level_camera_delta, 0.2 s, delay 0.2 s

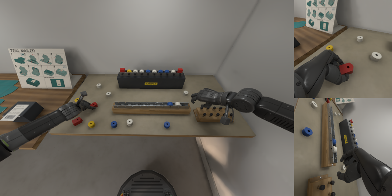R 293 455 381, 11 91 39, -81 -15 57, 34, tips 15 23 124, 24 73 126, 6 72 125, -10 40 66, -21 39 60. L -381 567 450, 33 85 41, 78 0 -63, 17, tips 15 -23 125, 15 -67 126, 6 -43 74, -10 -40 66, -22 -39 60. Base. Head 0 45. Camera 584, 0 73 68, 100 0 0

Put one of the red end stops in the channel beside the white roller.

R608517486480552519490t500506499i500495499m500496499r500500499l500500499 L500487500500500500483t502480495i503519493m500500496r500500496l502500496 B500500500
